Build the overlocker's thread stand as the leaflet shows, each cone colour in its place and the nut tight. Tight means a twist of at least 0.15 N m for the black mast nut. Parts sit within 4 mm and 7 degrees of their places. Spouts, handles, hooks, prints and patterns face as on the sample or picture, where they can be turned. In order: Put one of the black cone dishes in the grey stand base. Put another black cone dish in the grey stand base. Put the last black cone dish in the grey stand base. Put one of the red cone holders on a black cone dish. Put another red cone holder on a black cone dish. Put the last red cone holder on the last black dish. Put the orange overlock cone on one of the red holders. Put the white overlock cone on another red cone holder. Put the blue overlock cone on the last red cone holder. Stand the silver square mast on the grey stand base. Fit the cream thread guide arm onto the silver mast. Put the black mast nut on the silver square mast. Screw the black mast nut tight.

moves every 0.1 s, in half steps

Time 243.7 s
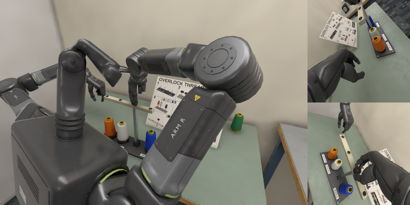C528 R481583408500600500478500597024t513527624i524565626m506566625r490540559l478540553e535523322 L424607458500600500402500518017t515475624i515430626m506457574r491460566l479461559e343578419

R499498497500442500500t501498500i499503500m500503500
R501498498500412500500t501494500i499507500m500507500r500500502l500500502
R506498500501400503500t501496500i500506500m500505500r500500504l501499504
R504498499501398503500m501502500r500500504e540604570
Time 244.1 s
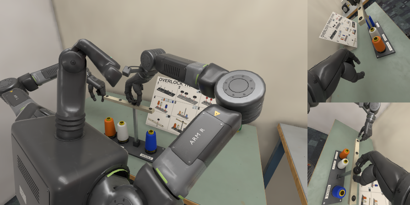C528 R481583408500600500426500568035t515522624i524571626m506572625r490540562l479539556e548540332 L424607458500600500402500518017t515475624i515430626m506457574r491460566l479461559e343578419

R501498498500398500500r500500504l501499504
R499496497500396500500r500500502l500500502
R499498497500396500500r500500502l500500502e462554582
R501498498502398501500r500500502
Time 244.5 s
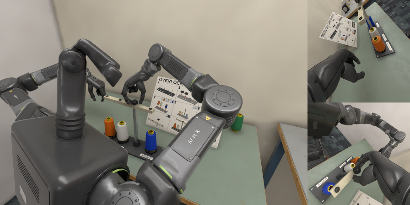C528 R481583408500600500400500502035t515522624i524572626m507572625r490540565l479539559e546556347 L424606458500600500402500518017t515475624i515430626m506457574r491460566l479461559e343577419

R501498496502398501500e430522578
R501500496500416500500t500505500i500494500m500495500e435506557
R499498496500454500500
R501498496501486498500t500505500i500494500m500495500
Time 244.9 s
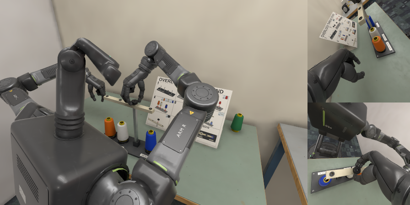C528 R481583408499600500410499456026t515526624i524566626m507567625r490540566l479539559e536558358 L424606458501600500402500518017t515475624i515430626m506457574r491460566l479461559e343577419

Rt500505500i500494500m500495500
Ri500498500m500495500
Rt500499500m500498500
Rt501510497i499494498m499497498r500500499
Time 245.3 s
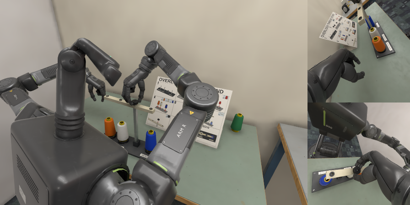C528 R481583408500600500410500456024t515526625i524565626m507564626r490540566l479539559e535558358 L424606457500600500402500518017t515475624i515430626m506457574r491460566l479461559e343577419

Rt502519494i498489497m499493497r500500497l500500498
Rt502520494l501500497
Ri498489497m500492497r500500497
R499498496500520500500r500500497l501501497
R499498496500558500500r500500497
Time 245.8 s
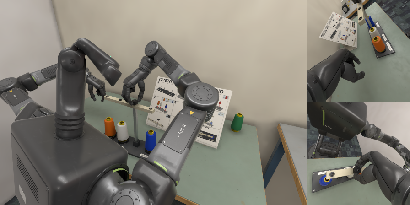C528 R481583408500600500408500460021t514528624i524564626m506564625r490540562l479539556e536558357 L424606458500600500402500518017t515475624i515430626m506457574r491460566l479461559e343577419

R500498494500592500500r500500497l500500498e563478436
R500498494500604500500t504519494i498489496r500500497l500500498
R498498493500608500500t504522493i498487496m500491496l500500498e543442413
R497498495502608501500t505524492i498486496m500490496r500501498l500501498
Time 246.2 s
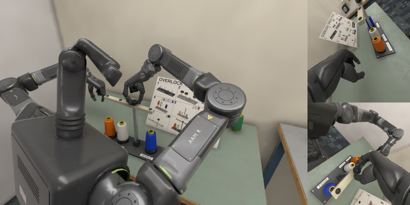C528 R481583408500600499404501527020t513528624i524563626m506564625r491540559l479540553e548551343 L424606457500600500402500518017t515475624i515430626m506457574r491460566l479461559e343577419

R497496495502608501500t505526491i498486495m499489495
R497496497502608501500m499489496r499501498l500501499e467396422
R497498497500608500500t507526491r499501499l500501499
R499496497501608498500e397376435
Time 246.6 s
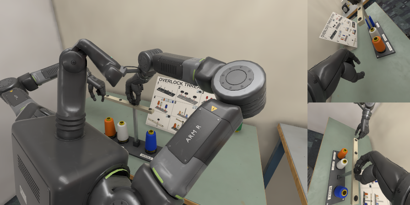C528 R480583407500600499449501586019t510529624i524561625m506564625r490542557l478541551e543531326 L424606457500600500402500518017t515475624i515430626m506457574r491460566l479461559e343577419

R501496498503588499500t510526491i498489496m500488495r500502499
R501496498503552499500
hold
Rt512525491m499486494
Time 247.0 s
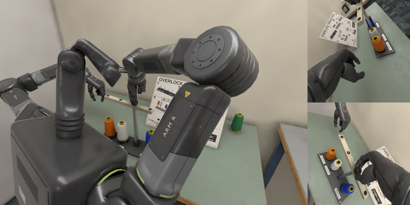C528 R480583407500600500487500599019t510529624i524561625m507565625r490543556l478541551e530519320 L424606457501600500402500518017t515475624i515430626m506457574r491460566l479461559e343578419

hold
R501496498
R501496498500500500500t513525491
R501496498500494500500
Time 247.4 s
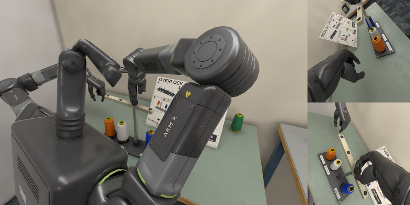C528 R480583407500600500486500599019t511529624i525561625m507565625r490543556l478541551e530519320 L424606457500600500402500518017t515475624i515430626m506457574r491460566l479461559e343578419

R501496498500488500500
R501498496500484500500e531524514
R499498496500484500500
R499496496499484502500e532530517
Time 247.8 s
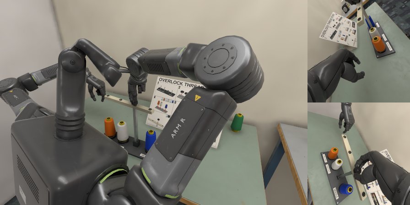C528 R481583407500600500476500597019t514529624i525562625m507564625r490543556l478541551e535523322 L424606457500600500402500518017t515475624i515430626m506457574r491460566l479461559e343577419

R499496497500482500500
R501498498502482501500e530534518
R499498496502482501500
R499496496499484502500
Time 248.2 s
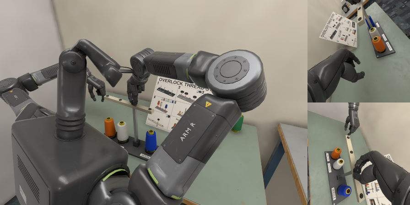C528 R481583407500600500463500593019t517529624i525562625m507564625r490543556l478541551e541530325 L424607457500600500402500518017t515475624i515430626m506457574r491460566l479461559e343578419

R501496498500484500500
R501498498500482500500
R499496496500482500500t504521493i497489497m499491496
Rt501508498i499496499m500497499
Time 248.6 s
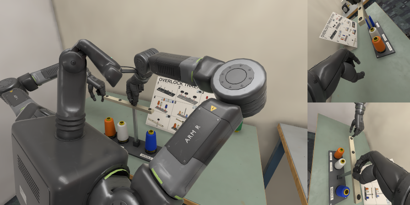C528 R481583407500600500452500588019t519529624i524563625m506563625r490543556l478541551e545534327 L424606457500600500402500518017t515475624i515430626m506457574r491460566l479461559e343578419

Rt499500500i501500500m500501500
Rt499499500i501501500m501502500
Rt499498500i500501500m500502500
Rt499498500i499502500m500502500
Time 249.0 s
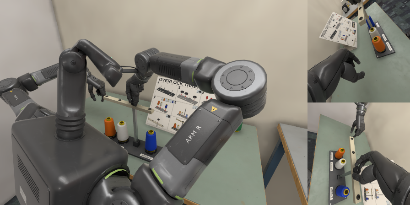C528 R480582407500600500451500587024t518527624i525565626m507566625r490543556l478541551e545534327 L424606457500600500402500518017t515475624i515430626m506457574r491460566l479461559e343578419

Rt499495500i499505500m500505500r500499501l500500501
Rt498493500i499508500m500508500r500498503l500500503
Rm500506500r500499503l500499503
Rt498497500r500499506l501498505
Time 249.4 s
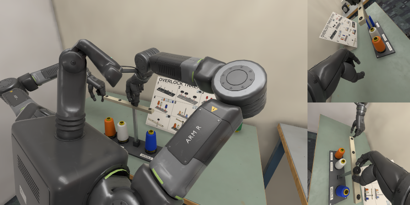C528 R481582407500600500451500587038t517520624i524572626m506573625r490542559l478541553e545534327 L424606457500600500402500518017t515475624i515430626m506457574r491460566l479461559e343578419

Rl500499503
R499492496t499500500l500500503
R497476495r500500502l500500502
R490460486500498500500r500500502
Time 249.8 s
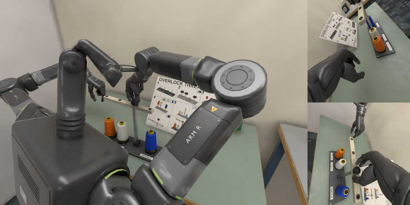C528 R480581407500600500451500587039t515519624i524573626m506574625r490541563l478540558e545534327 L424606457500600500402500518017t515475624i515430626m506457574r491460566l479461559e343578419

R475456467500490500500r500500502
R458454448500480500500l501500501
R446452434500472500500r500499501e495488490
R440450426500466500500e492488491
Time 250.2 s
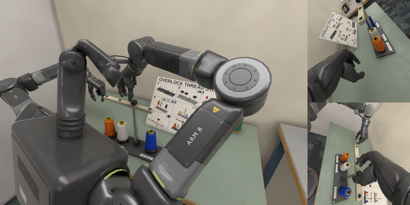C528 R473572398500600500441500581039t515520624i524573626m506574625r490541565l479540559e544532325 L424606457500600500402500518017t515475624i515430626m506457574r491460566l479461559e343577419

R440452428500466500500l500499501
R451460438500472500500
R464470455500478500500
R478482472500486500500
